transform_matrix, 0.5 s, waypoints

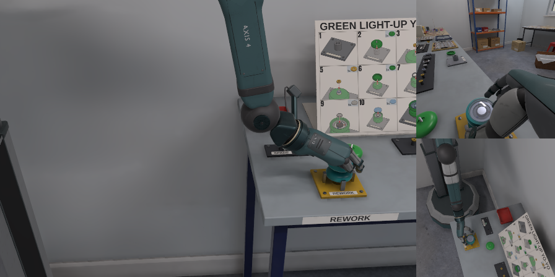R 673 -77 63, 53 41 -74, 61 -79 0, 44, tips 15 7 124, 15 87 125, 6 43 74. Camera 263 -808 627, 14 83 -53, 98 -17 -2
matrix: 0.584 0.613 0.532 0.673 0.455 -0.790 0.411 -0.077 0.672 0.002 -0.740 0.063; gripper: 0.044; thumb: 0.015 0.007 0.124; index: 0.015 0.087 0.125; middle: 0.006 0.043 0.074

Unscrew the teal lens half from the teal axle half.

matrix: 0.503 0.540 0.675 0.672 0.320 -0.842 0.435 -0.078 0.803 -0.002 -0.596 0.062
